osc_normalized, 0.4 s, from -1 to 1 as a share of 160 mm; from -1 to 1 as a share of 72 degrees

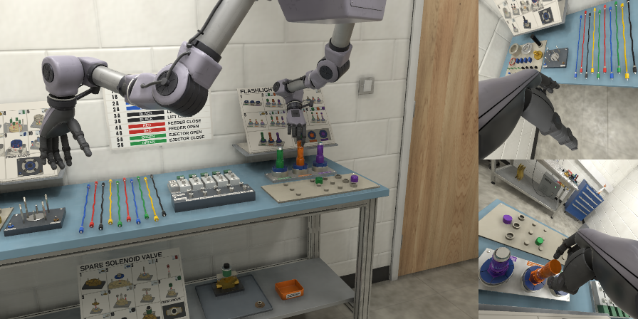R 350 -465 1009, 1 1 -100, -64 77 0, 23, tips 15 20 124, 23 73 125, 5 44 74, -11 40 66, -27 38 60. L 492 451 1140, -37 -5 -93, -93 -7 37, 96, tips 15 12 123, 26 -105 124, 5 -106 125, -16 -106 122, -40 -102 103. Base. Camera -441 945 1402, 60 -75 -28, -79 -62 -3

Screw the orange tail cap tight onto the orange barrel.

[-0.003, 0.001, 0.001, 0.000, -0.001, 0.165, 0.52, 0.000, 0.000, 0.000, 0.000, 0.000, 0.000, 0.000, 0.000, 0.000, 0.000, 0.000, 0.000, 0.000, 0.000, 0.000, 0.000, 0.000, 0.000, 0.000, 0.000, 0.000, -1.00, 0.000, 0.000, 0.000, 0.000, 0.000, 0.000, 0.000, 0.000, 0.000, 0.000, 0.000, 0.000, 0.000, 0.000, 0.000, 0.000, 0.000, 0.000]
